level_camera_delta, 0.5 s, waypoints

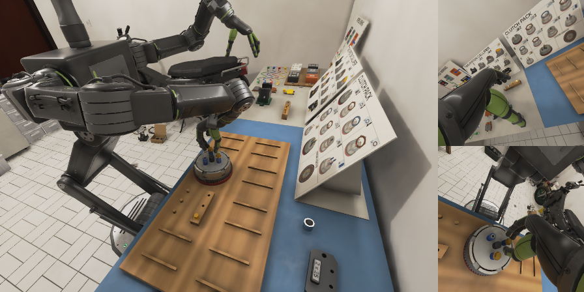R -55 403 529, 1 100 1, -84 1 55, 22, tips 15 28 125, 24 66 125, 7 66 125, -10 40 66, -21 39 59. L 80 188 864, 0 100 0, -97 0 24, 96, tips 15 12 123, 21 -106 124, 4 -106 125, -13 -107 122, -28 -104 102. Base. Camera 505, -4 60 80, 100 7 0

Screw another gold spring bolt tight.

R499500502498380500500t500501499i500500500m500501500r500500499l500500500 L500500500500500500500 B501500500
